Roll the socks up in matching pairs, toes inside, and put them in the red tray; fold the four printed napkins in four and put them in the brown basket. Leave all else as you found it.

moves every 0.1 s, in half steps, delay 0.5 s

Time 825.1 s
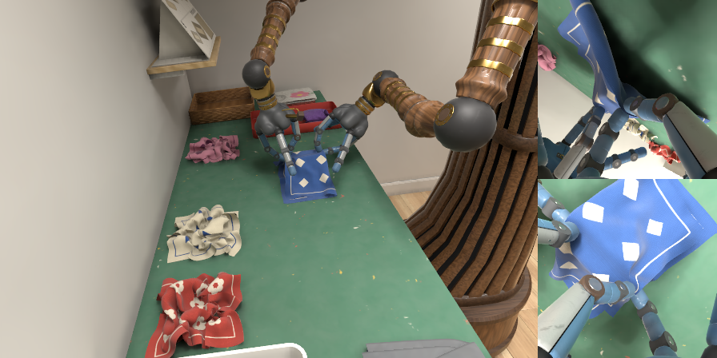C531 R500639512525597502404525492000t500501672i646500657m500518680r354500657e524521593 L528640514429570494570572505000t500507677i646500657m500489673r354500657e589578416

R500524502500500506500 L506520500500500506500
R500524502500500506500e503508492 L506520500500500506500
R502522500498500506500 L508520500
R502512500
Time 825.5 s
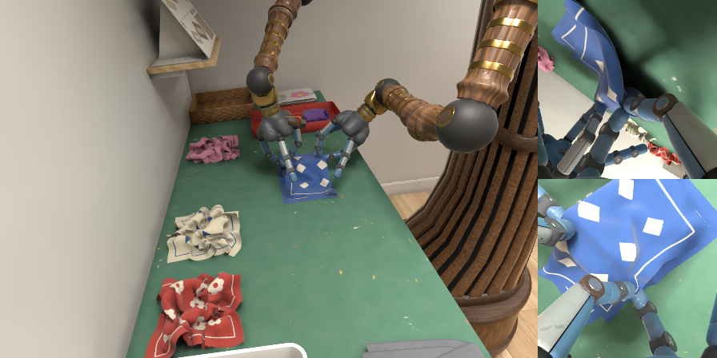C531 R500645513522598502403522492000t500501671i646500657m500518681r354500657e525524593 L529644514427568494567574505000t500507677i646500657m500489673r354500657e589579417

L504502502
hold
R500498500
hold
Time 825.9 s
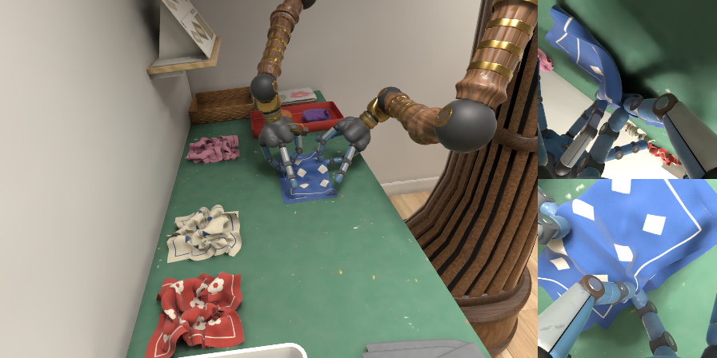C531 R500650513518598502402519492000t500501671i646500657m500518681r354500657e526526591 L529649514424565494564576505000t500507677i646500657m500489673r354500657e590580418

Rt500486507m500505500
Rt500490503
Rt500490503
Rt500489503m500505500 L502498498500500502500
Rt500489504m500505500
Rm500505500 L500498500
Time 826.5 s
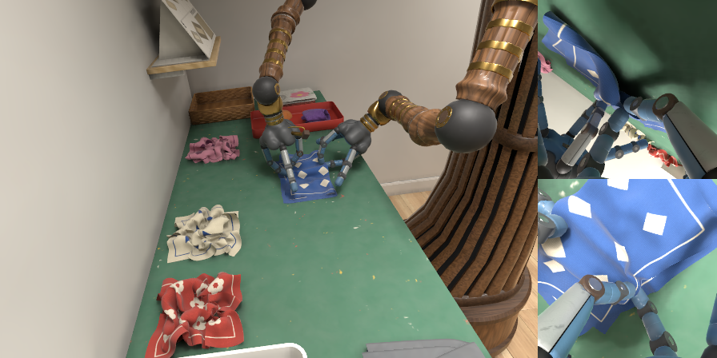C531 R500652513517598502402517492000t500501671i646500657m500518681r354500657e526526592 L530650515424565494564576505000t500507677i646500657m500489673r354500657e590580418

Rm500505500
Rm500505500
Rm500505499
Rm500505499
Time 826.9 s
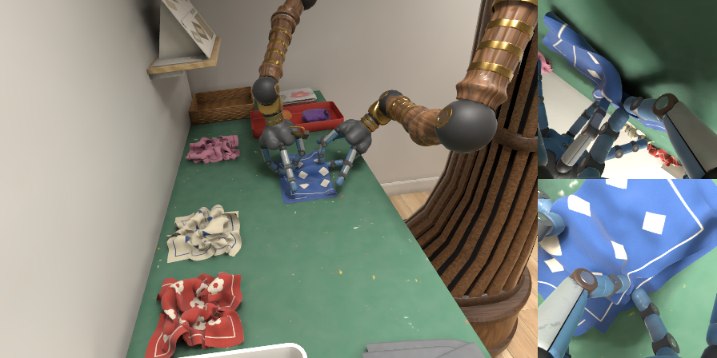C531 R500651513517599501402517492018t500486677i646500657m500523680r354500657e526526592 L530650514424564494564577505000t500507677i646500657m500489673r354500657e590580418

Rm500505499
Rm500505499
Rm500505499
Rm500506499
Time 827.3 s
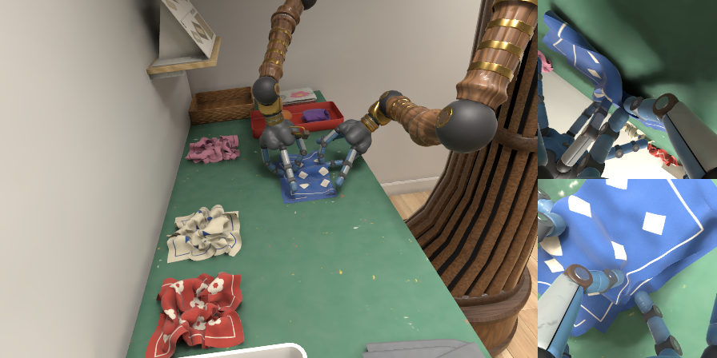C531 R500651513517599501402517492030t500480679i646500657m500529680r354500657e526526592 L530650514424564494564577505000t500507677i646500657m500489673r354500657e590580418

Rm500507500
R502498502m500508501
hold
hold
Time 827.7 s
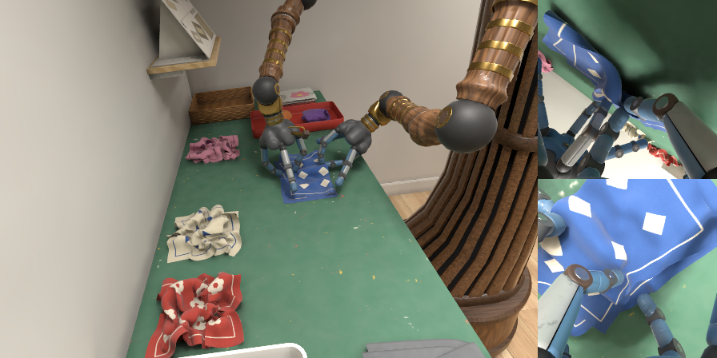C531 R500651513517599501402517492035t500480679i646500657m500535678r354500657e526526592 L530650514424564494564577505000t500508677i646500657m500490673r354500657e590580418

hold
hold
R502490502500500506500
R502482502499500514500
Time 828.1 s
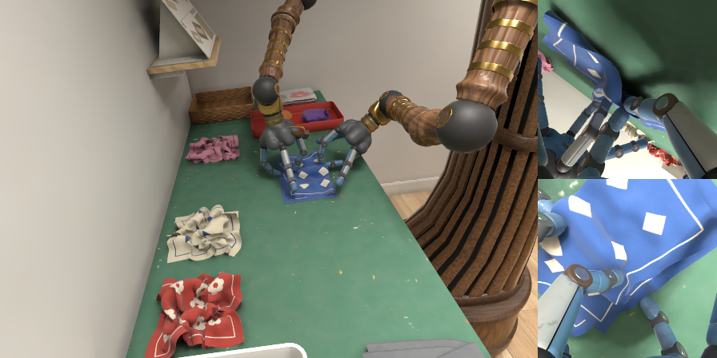C531 R500651513517599501402517492043t500480679i646500657m500543678r354500657e526526592 L530650514424564494564577505000t500508677i646500657m500490673r354500657e590580418

R502478502499500516500
R504478502499500514500
R504486500498500508500
R502494500e498492498
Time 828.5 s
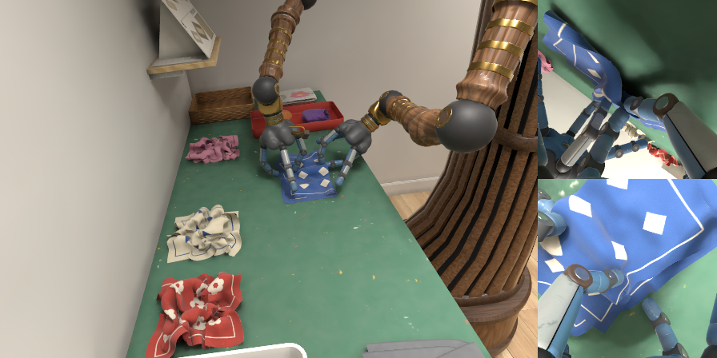C531 R500651513516599502402516492045t500480679i646500657m500545679r354500657e526525592 L530650514424564494564577505000t500508677i646500657m500490673r354500657e590580418

hold
hold
hold
hold
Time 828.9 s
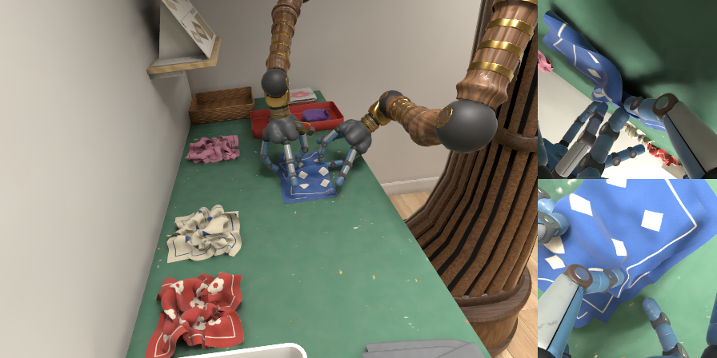C531 R500647513506600501400506492045t500480679i646500657m500545679r354500657e525521596 L530650514423564494564577505000t500508677i646500657m500490673r354500657e590580418

R499494524500500496500
R495492548501500490500
R494490559501500486500
R495490556501500486500e506502532
R493490557501500486500e504498526
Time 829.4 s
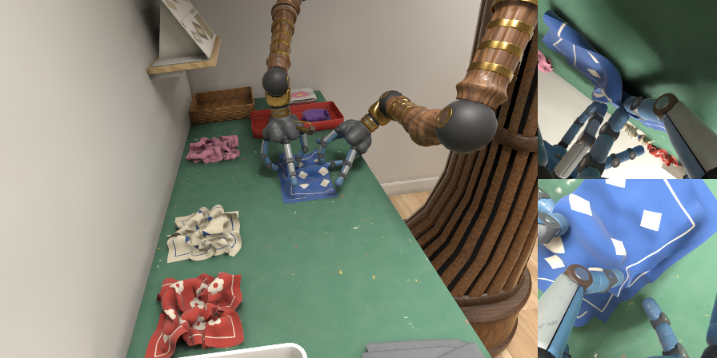C531 R500647513506600500400506492045t500480679i646500657m500545679r354500657e524520595 L530650514424564494564577505000t500508677i646500657m500490673r354500657e590580418

R495492554501500486500
R501500542501500490500
R504510530
R506514526502500498500
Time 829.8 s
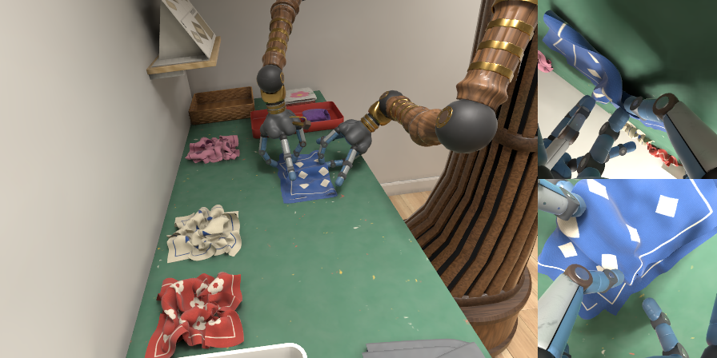C531 R499645523513599501401513492045t500480679i646500657m500545679r354500657e526520604 L530650514424564494564577505000t500508677i646500657m500490673r354500657e590580418

R505516524502500496500
R505516524
R505514524500500498500
R505510516
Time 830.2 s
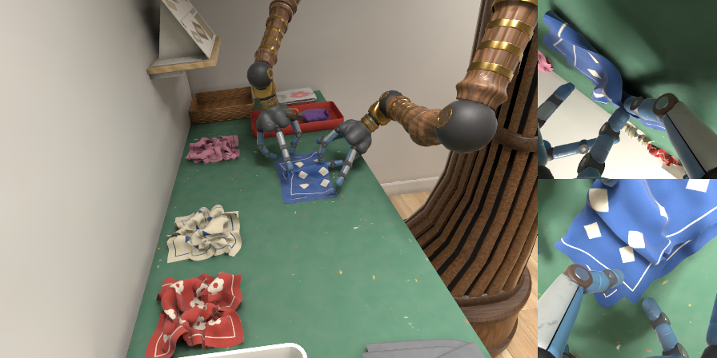C531 R498645533522598501403522492045t500480679i646500657m500545679r354500657e527521609 L530650515424564494564577505000t500508677i646500657m500490673r354500657e590580418

R504510504
R504510500
R502508500
R502508500e497504486
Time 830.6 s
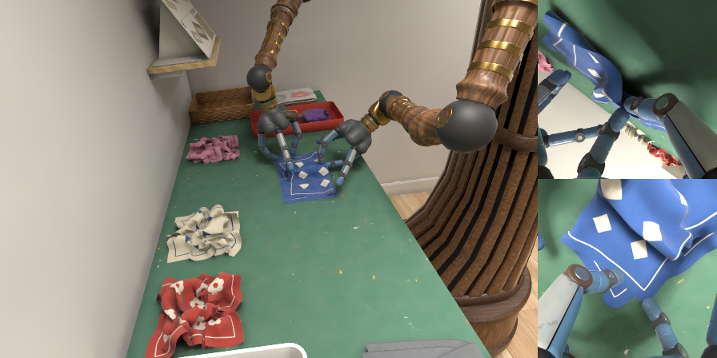C531 R499649538524597502403524492045t500480679i646500657m500545679r354500657e529523612 L530650514424564494564577505000t500508677i646500657m500490673r354500657e590580418

R502508502
R504502508
R507502516
R505502520
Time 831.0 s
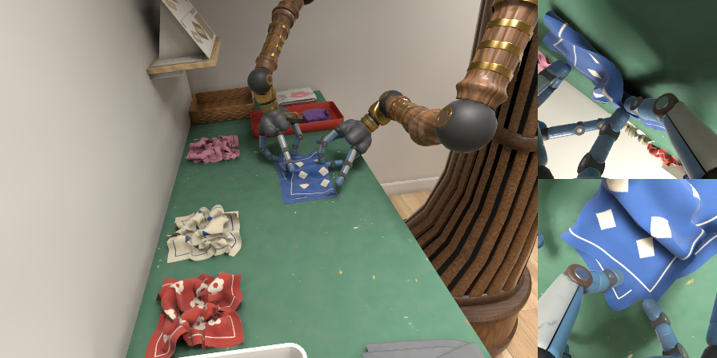C531 R500651540524597502403524492045t500480679i646500657m500545679r354500657e529525612 L530650515424564494564577505000t500508677i646500657m500490673r354500657e590580418

R505500522
R505500522
R505500520
R505500520
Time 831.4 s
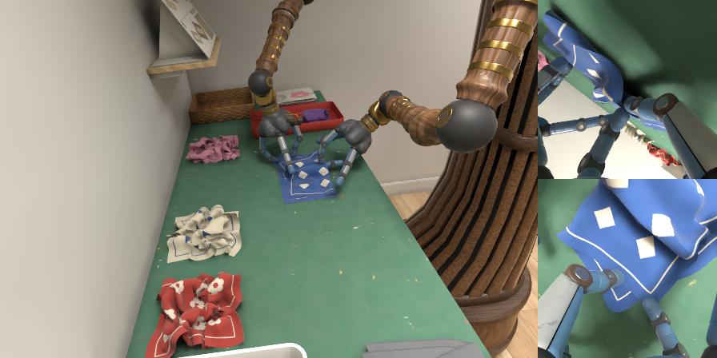C531 R500653541524597502403524492045t500480679i646500657m502544678r354500657e529525613 L530650514424564494564577505000t500508677i646500657m500490673r354500657e590580418

R505500520
R505500520
R505498518
R505490512
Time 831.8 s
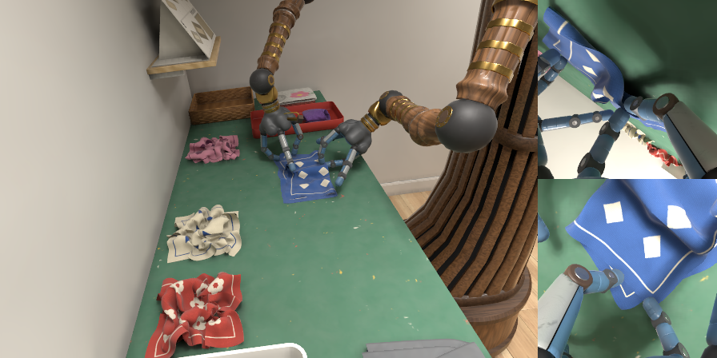C531 R501653545524597502403524491044t500480679i646500657m502544678r354500657e530524617 L530650515424564494564577505000t500508677i646500657m500490673r354500657e590580418

R502482502502500502500e494482498
R502476496
R500474496500500502500
R500474496498500502500
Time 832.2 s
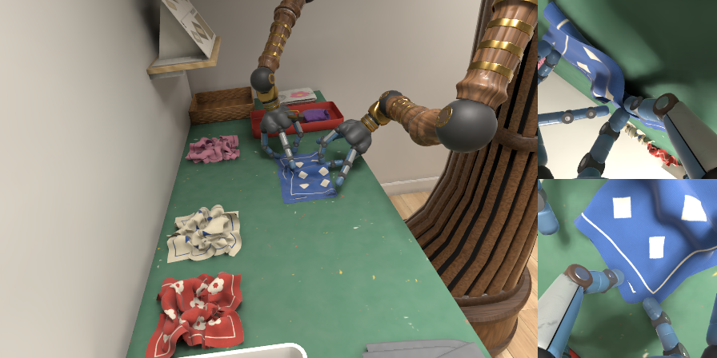C531 R501653549524597502403524492044t500480679i646500657m502544678r354500657e531524620 L530650515424564494564577505000t500508677i646500657m500490673r354500657e590580418

R500478494498502504500
R502486472500500506500
R501496448500500508500e485500459
R502500434500500508500e485504451
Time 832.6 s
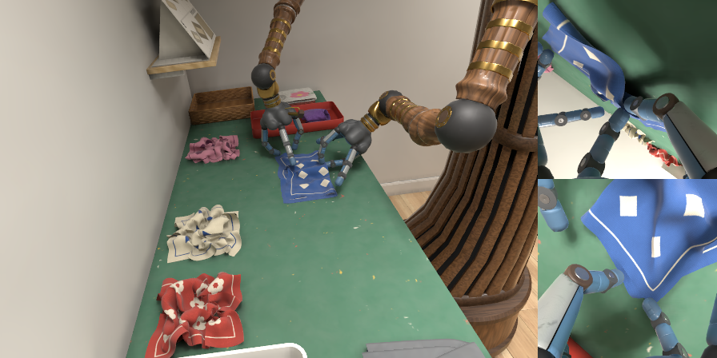C531 R501649550523597502403523492045t500480679i646500657m500545679r354500657e530520621 L530650515424564494564577505000t500508677i646500657m500490673r354500657e590580418

R502500436498500508500e487506453
R502500436498500508500
R502500436498500508500
R502500438498500508500
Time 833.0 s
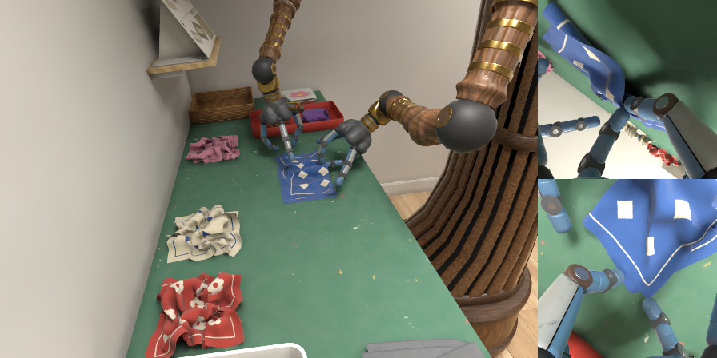C531 R501645545519598502402519492045t500480679i646500657m500545679r354500657e529518619 L530650515424564494564577505000t500508677i646500657m499490673r354500657e590580418

R502500438499500510500e491504448
R502500438499500510500e491502446
R502500440498500508500e493502448
R502498464e498506470
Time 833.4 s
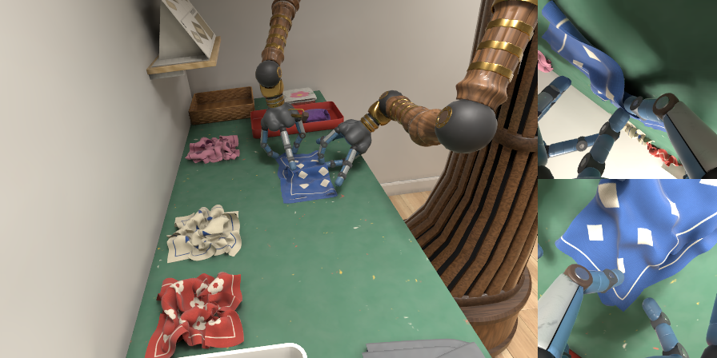C531 R501646531513599501401513492045t500480679i646500657m500545679r354500657e526519608 L530650514424564494564577505000t500508677i646500657m499490673r354500657e590580418

R501498490
hold
hold
hold
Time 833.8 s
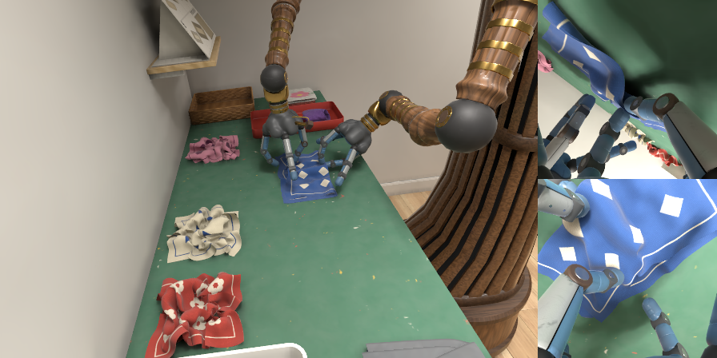C531 R500646517507600501401507492045t500480679i646500657m500545679r354500657e524519598 L530650515424564494564577505000t500508677i646500657m499490673r354500657e590580418

R502498500
hold
hold
hold
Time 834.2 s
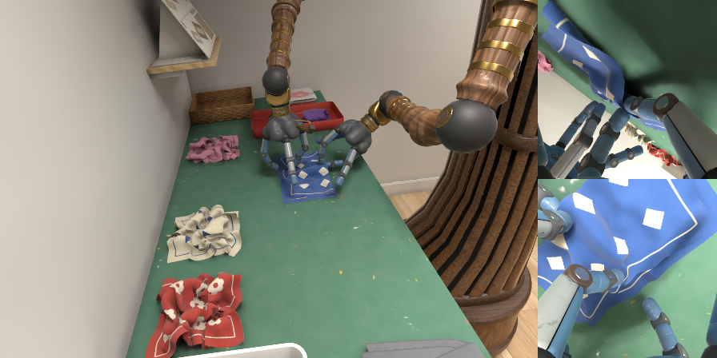C531 R500646514506600501400506492045t500480679i646500657m500545679r354500657e524520597 L530650514424564494564577505000t500508677i646500657m499490673r354500657e590580418

hold
hold
hold
hold
